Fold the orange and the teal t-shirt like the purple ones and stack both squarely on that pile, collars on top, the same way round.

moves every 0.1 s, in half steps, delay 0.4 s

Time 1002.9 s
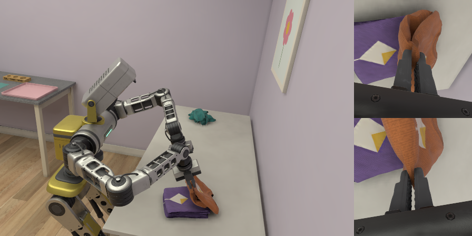C525 R534696507535592519592463512006e465657446 L530696541538592491591461488006e494634616

R480514498499500497500 L483514502502498497500e519606507
R479516497499500497500 L479516500e511596497
R477518496500500496500e491506492 L477518496500500496500e504586493
R479520497e482504483 L479520497500500496500e500574488
R479520497502500497500 L479520497e497562489
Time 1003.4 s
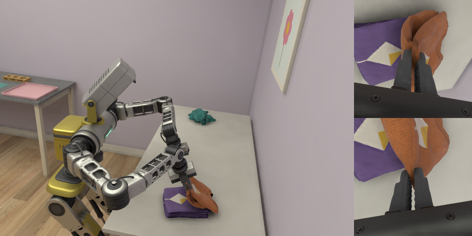C525 R530699506537591519591461512006e462659443 L525699541540591491590459487006e497646618

R479520497 L479520497499500497500e494556490
R480520495499498497500 L480520498500500496500e493552489
R480520498500498496500 L480522498500500496500e491550488
R481522496500500496500 L480524498500500496500e490546490
R483524497500500496500 L482524499502500497500e490540490
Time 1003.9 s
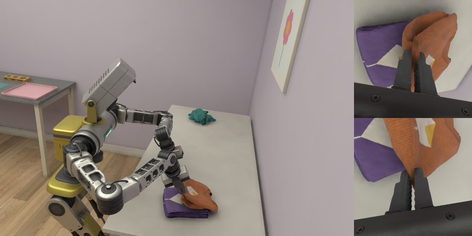C525 R524704505539590519590458511006e458660439 L519704540543590491589457487006e498668616

R483524497500500496500 L483524497502500497500e489540491
R485524498500500496500 L483526497500500496500e489536491
R486526496500500496500 L485526498500500496500e489532496
R488526497500500496500 L487526499500500496500e489528496
R489526498 L489526498500500496500e488528497
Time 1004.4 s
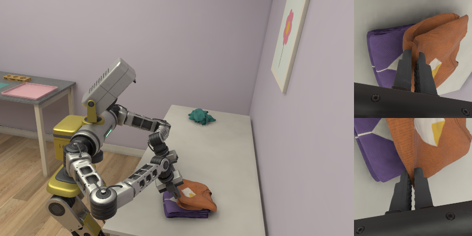C525 R519710504543588519588455512006e453663436 L514710540546589492588454487006e495681613

R491526499499500497500 L491528499e488526497
R494524499500500496500 L491524499501500498500e489522498
R494520499 L494520499500500496500e491518499
R494516499 L497516498
R496514500501498498500 L497514501
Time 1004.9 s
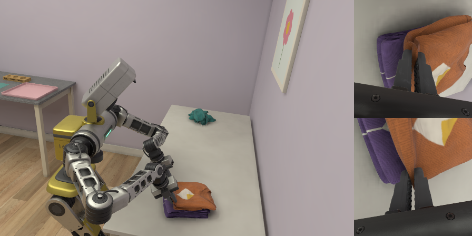C525 R515717504545587519587452511006e450666434 L510717539549587492586450487006e492690612

L499508502
R500504500 L500504500
hold
hold
hold
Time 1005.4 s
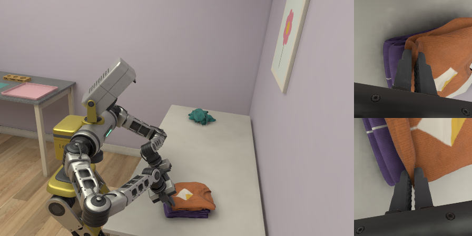C525 R514721504547586520586450511006e448669433 L509722539551586492585448487006e490694612

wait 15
R494502499499500502523 L493500500501500503523
R485502498499502506500 L487500499501502505500
R483500497499502506500 L483500497501502505500
R485498498499500506500 L484500495500502507500
R485498498499500506500 L484500495500502507500
R487500499499500506500 L485500498500504507500
R487500499499500506500 L485498498501504505500
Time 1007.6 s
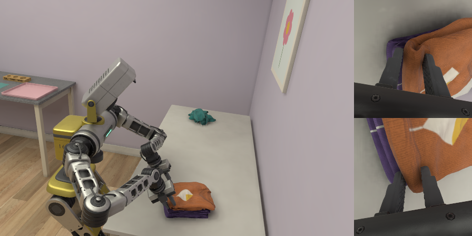C525 R512722504546587520587452511029e448669433 L508722539549587493586450486029e490695612

R487498499499500509500 L487498499501504505500
R486498496499500509500 L488498497501504505500
R488498497499500506500 L488500497500504507500
R487498499499500506500 L488500497500504507500
R487498499499500506500 L489498498501504505500
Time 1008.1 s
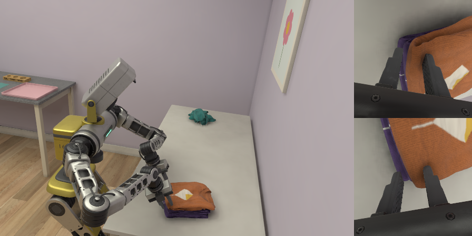C525 R508722503541589519590457511029e447668433 L504722538544590492588456483029e490695611

R489498498499500506500 L489496498501504505500
R491496499500500507500 L491496499500502504500
R492494498500500507500 L492494498499502506500
R492492498499500506500 L492492498500502507500
R494488499499500506500 L492488498500502507500
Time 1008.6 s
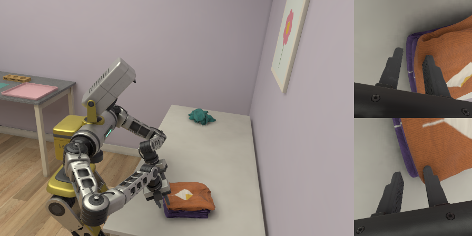C525 R505721503535592518592463512029e447667432 L500721538538592492590461479029e490695610

R493484500499500506500 L491486499500502507500
R493482500498500508500 L493482500499502506500
R493480500498500508500 L494480499499502506500
R494478499500500507500 L494478499500504507500
R494476499500500507500 L497474501500502507500e511478497
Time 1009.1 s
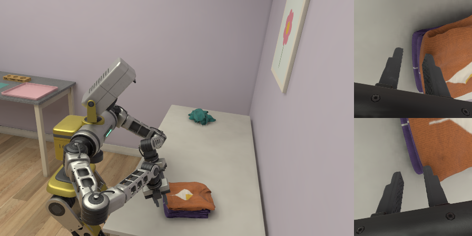C525 R502719502529594517594469512029e447666432 L498719537532594491591466477029e490695609

R497480498 L502472504e518464506
R498484499496498502500 L509470508500498504500e519454511
R496480495495498504500 L517458514502496508500e522442517
R494472494494498506500 L527444520503494511500e523428520
R493468492495496509500 L534436524502494513500e520420525
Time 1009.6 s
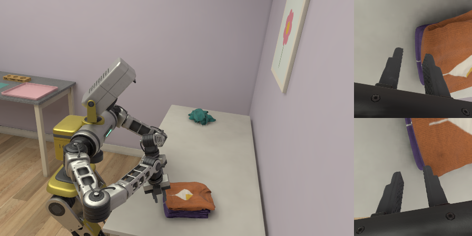C525 R500713502522596517596476512029e449663433 L496713537526596490593472475029e491692607

R494464490495496509500 L540434527502494513500e515418527
R494466487493496508500 L542440527502494513500e508422530
R493466484493496508500 L547450527503494511500e504422525
R493468484493496508500 L552458526504492509500
R494470483493496508500 L557460526502490508500e496434514
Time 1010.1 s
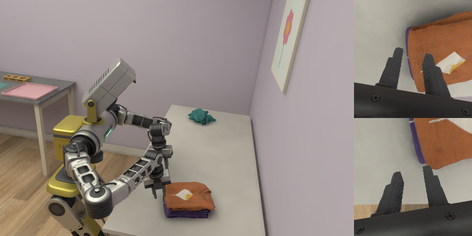C525 R499707501517598513597481515029e450660434 L502700542519598493596480478029e497675612

R495470481493494508500 L561464526502488508500e493426517
R494472478493492508500 L566466529503488506500e492434507
R495474476493492508500 L572472528503488506500e491442495
R494474474493492508500 L576474525501490505500e492448486
R494476474494494506500 L574478524501490505500e496466475
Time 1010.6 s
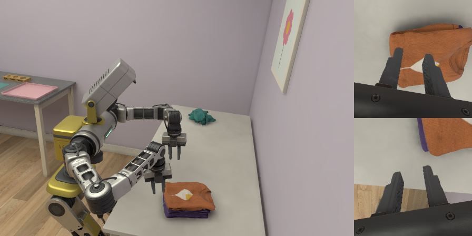C525 R497697497509599508597489519029e451656435 L515687549509600496598491485029e498656618

R494480474494494506500 L569486521502490504500e501486466
R496486479495496504500 L553492517502492504500e501492466
R497490485496498502500 L537496512e501496475
R498494492 L519498507502498501500
hold
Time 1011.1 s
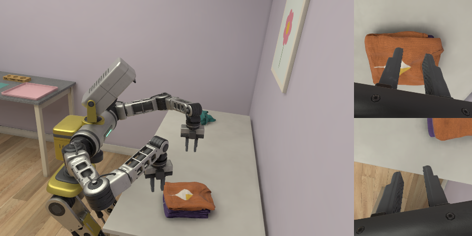C525 R496690490502600502596497527029e450652434 L535679556502600499600498495029e496641616

hold
hold
R500500500500498500500 L500502500500504500500
R499500502 L497500501500508500500
L497500501500510500500
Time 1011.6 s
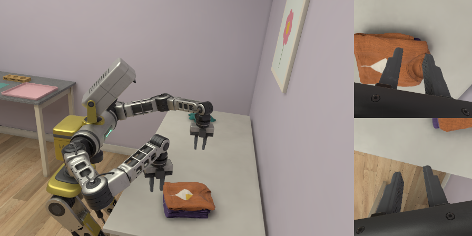C525 R495688487500600500596500529029e450651434 L544678558500600501600500499029e496640610

R500500504500498500500 L496500502498512499500
R500500504 L494500503500516500500
R497500505500498500500 L494500503500520500500
R497500505500498500500 L494500503500522500500
R499500506500496500500 L493502505500524500500
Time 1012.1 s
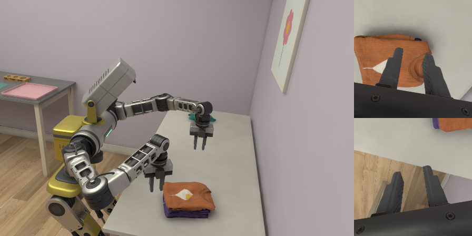C525 R495688487500600500595500530029e450651434 L543678559500600501600500495029e496640610

R498500508500496500500 L493502505500528500500
R496500507500496500500 L491502504500530500500
R496500507500496500500 L488502505500532500500
R498500508500496500500 L487502506500534500500
R497500510500496500500 L489502507500536500500
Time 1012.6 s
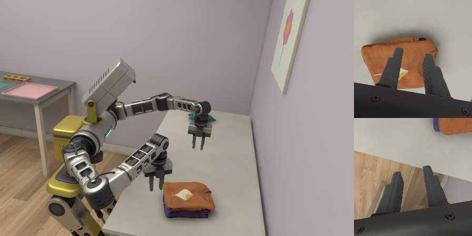C525 R494688488500600500595500532029e450651434 L541678560500600500597500476029e496640613

R495500509500496500500 L489504507500536500500
R495500509500496500500 L487504506500536500500
R498498508500494500500 L488502505500536500500
R498498508 L490502506500536500500
R497500510500496500500 L489504507500538500500
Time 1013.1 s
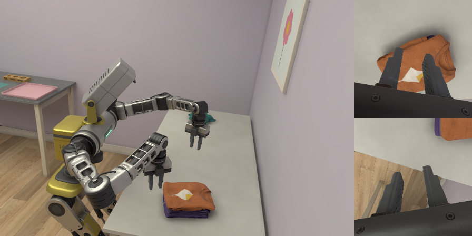C525 R493688490500600500593500536029e451651435 L538678561500600500585500447029e496641617

R497500510500494500500 L489504507500538500500
R497500510 L489502507500536500500
R496500507500496500500e502492504 L488502505500536500500
R496500507500496500500 L488504505500536500500
R497498510500496500500 L487504506500536500500
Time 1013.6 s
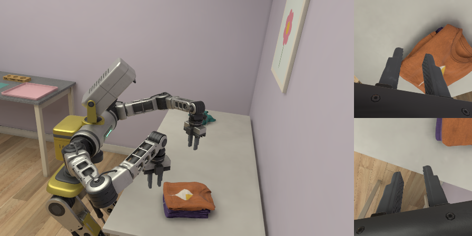C525 R492687493500600500592500540029e452651436 L535679563501600500561500421029e496642621

R497498510500494500500 L489504507500536500500
R497500510 L489504507500536500500e496498514
R496500507500496500500 L487504506500536500500e494488515
R495500509500494500500 L487504506500536500500e495492513
R495500509 L490504506500536500500e496498511
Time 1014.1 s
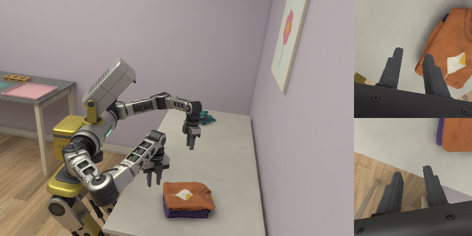C525 R491687495500600500590500544029e454650437 L532680565501600500530500405029e495643624

R498500508502496501500 L490504506500536500500
R498498508502496501500 L489504507500536500500
R497498510500496500500 L487506506500536500500
R497500510498494499500 L487506506500536500500
R498500508500494500500 L489506507500536500500
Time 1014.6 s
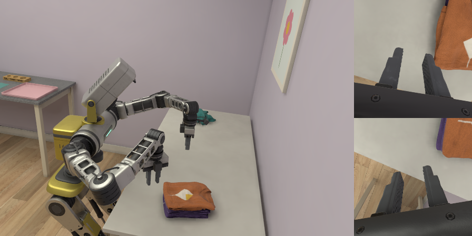C525 R490687497500600499588500548029e455649438 L529681566501600500496500400029e494642628

R496500507500496500500 L490506506500536500500
R495500509500496500500 L488508505500536500500
R497500510500496500500 L489508507500536500500
R497500510500496500500 L489506507500536500500
R498500508500496500500 L488506505500536500500
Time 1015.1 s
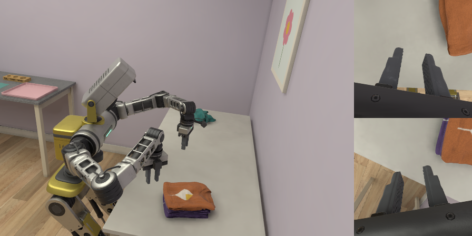C525 R490687500500600500585500552029e456649439 L526683568501600500462500407029e493644632

R496500507500496500500 L488508505502536501500
R495498509500494500500 L489508507502536501500
R497498510 L489508507500536500500
R498500508500496500500 L489508507500536500500
R498500508500496500500 L490508506500534500500
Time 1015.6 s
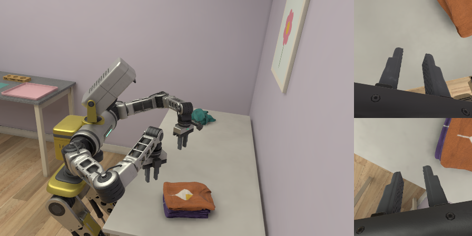C525 R489687502500600500583500555029e457649440 L522685570500600499433500426029e493646634

R496500507500496500500 L490508506500530500500
R496500507500496500500 L490506506500528500500
R497500505 L491506504500526500500
R497500505502498501500 L492506502500522500500
R500498504502496501500 L494506503500520500500
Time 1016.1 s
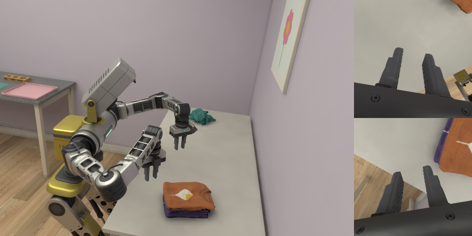C525 R488687505500600500581500559029e459649441 L519687572500600500412500453029e492648637

R500498504 L495504504500516500500
R498500503 L495502504500514500500
L496502502500512500500
R499500502500498500500 L497502501500508500500
L498502499500504500500
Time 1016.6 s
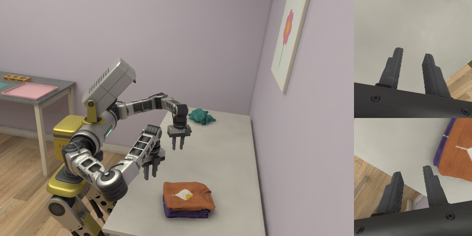C525 R487687506500600500579500561029e459649442 L517689573500600500403500475029e491649639

hold
hold
B499500501
B491500510
B477499526
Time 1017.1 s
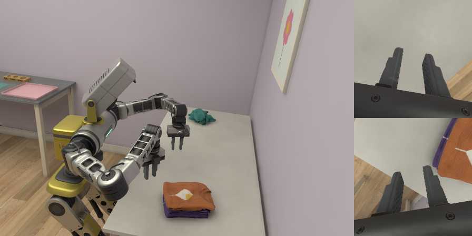C525 R487687507500600500578500562029e460649442 L516689574500600500401500484029e491650640

R496498502498500499500 L495498504 B462499543
B451498556
R498498503 L498498503 B445497562
R500500500 B446497561
B452497554
B464498542
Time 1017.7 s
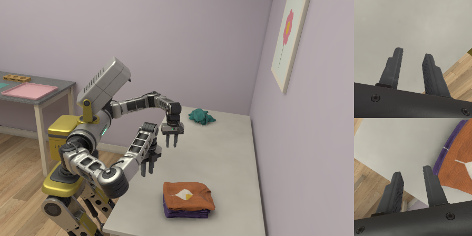C525 R481687513499600500574500568029e459648447 L506689582500600500403500477029e476650646

B479499525
L504502498 B493500510
R504502498 B501500506
B502500513
L500500500 B501500523
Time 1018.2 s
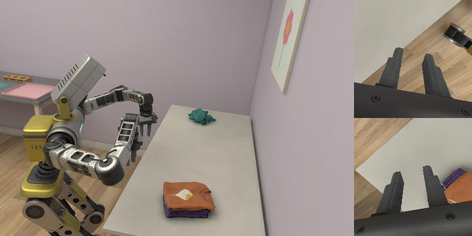C525 R461687531500600499558500582029e454648462 L470689603501600500410500457029e428650660

L499500502 B500500531
R501500503 B499500539
B499500547
B500500554
L499500502 B500500560
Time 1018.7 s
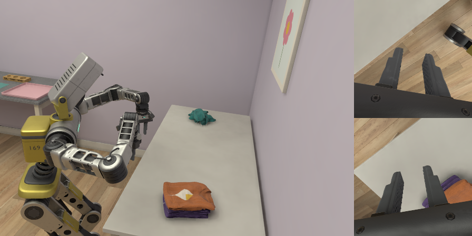C525 R461687535500600500553500585029e457648466 L466689608500600500412500452029e420650662

B500500565
B500500570
R499500502 B500500574
B500500577
B500500579
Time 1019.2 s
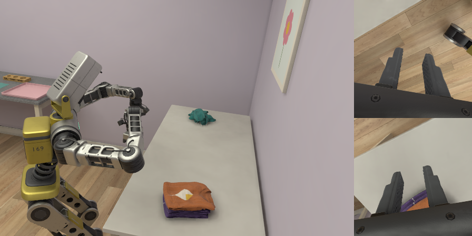C525 R462687553500600500537500593029e471648484 L454689626500600500423500437029e399650670

B500500581
B500500582
B500500582
B500500580
B500500578
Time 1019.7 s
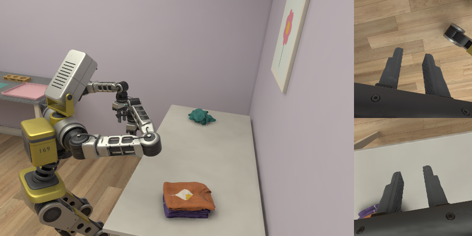C525 R458687580500600500509500600029e487648516 L430689647500600500444500417029e365650674

B500500575
B500500571
B500500566
B500500561
B500500555
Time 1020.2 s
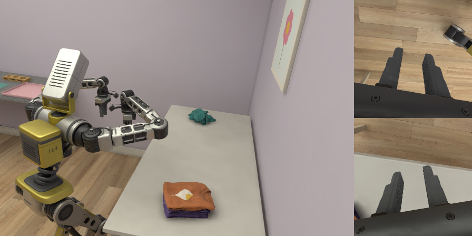C525 R446687606500600500478500598029e492648554 L398689661500600500471500404029e328650667

R501500498 B500500549
B500500541
B500500533
L503500499 B500500525
B500500518
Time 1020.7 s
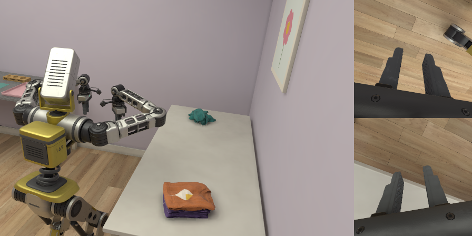C525 R430687623500600500455500589029e488648584 L371689665500600500496500400029e301650654

R503500499 B500500509
B502500502
B508500499
B516500500
L501502503 B523500500
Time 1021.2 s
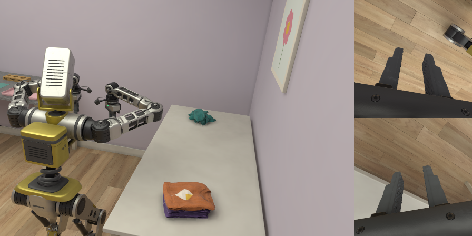C525 R422687630500600500445500583029e484648598 L358689665500600500508500400029e290650645

R499500502 B531500500
B538500500
B544500500
B550500500
B555500500
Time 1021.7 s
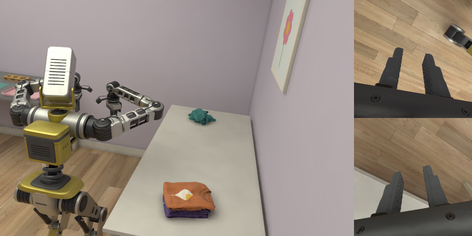C525 R423687636500600500444500583029e485648604 L359689671500600500508500400029e291650651

B559500499
B563500499
B567500500
B569500500
B570500500
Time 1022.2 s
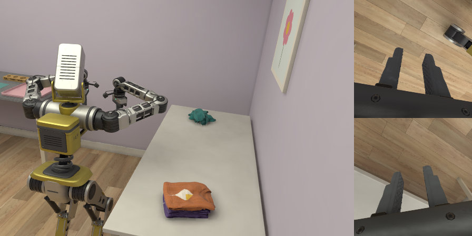C525 R428687661500600500444500583029e490648629 L364689695500600500508500400029e296650676

B571500499
B571500499
B570500500
B568500500
B565500500
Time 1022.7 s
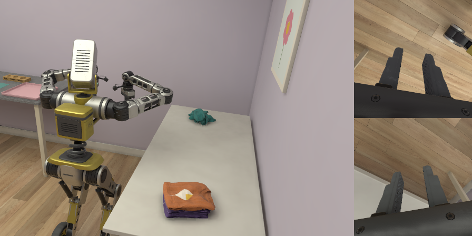C525 R435687697500600500445500583029e497648665 L371689731500600500508500400029e303650712

B561500500
B557500500
B552500499
B546500499
B540500500
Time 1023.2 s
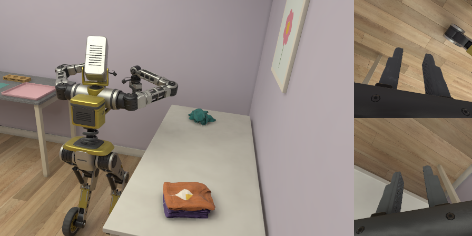C525 R443687734500600500445500583029e505648702 L379689769500600500508500400029e311650749

B534500500
B527500500
B519500500
B511500500
hold
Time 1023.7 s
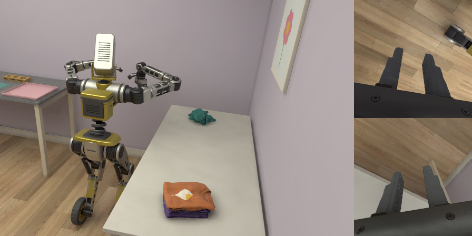C525 R449687760500600500445500583029e511648728 L385689796500600500507500400029e317650776

B502500496
B503500490
B506500482
B509500475
L502500501 B511500469
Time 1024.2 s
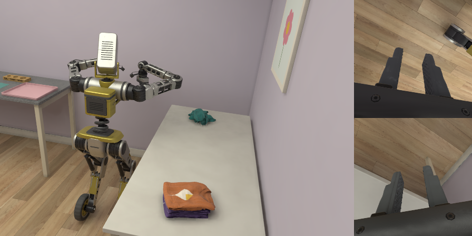C525 R451687770500600500445500583029e513648737 L387689805500600500507500400029e319650785

B513500463
R503500499 B515499457
B517499451
L503500499 B518499445
B520499440
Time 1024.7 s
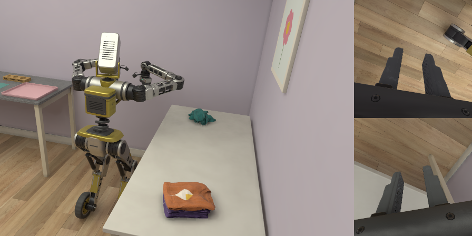C525 R457687769500600500451500587029e517648732 L396689808500600500500500400029e327650794

B522499436
B523499432
B524498428
B525498424
B527498421
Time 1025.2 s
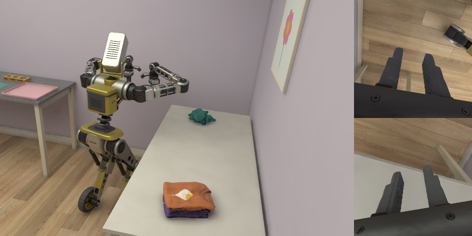C525 R474687764500600500469500595029e525648717 L422689815500600500481500402029e351650815

B527498419
B528498418
R499500497500502500500 B528498417
B528498416
B528498416
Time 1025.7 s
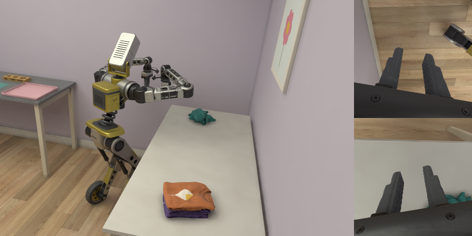C525 R496687753500600500497500600029e531648693 L460689816500600500454500411029e391650835

B528498417
B528498419
B527498420
B526498422
R500500500 B525498425
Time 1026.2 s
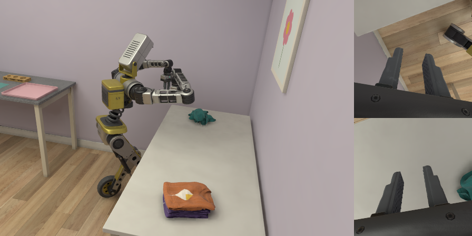C525 R515687733500600500529500596029e530648665 L501689805500600500429500430029e442650844

B524498429
B523498433
B521499437
B519499442
B518499447
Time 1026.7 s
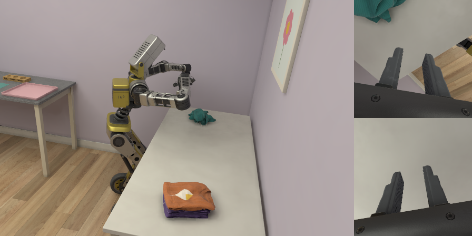C525 R527687709500600500556500583029e521648640 L535689782500600500411500455029e491650837

B516499453
B514500459
R499500502500498500500 L499500502 B512500465
B509500471
B507500478
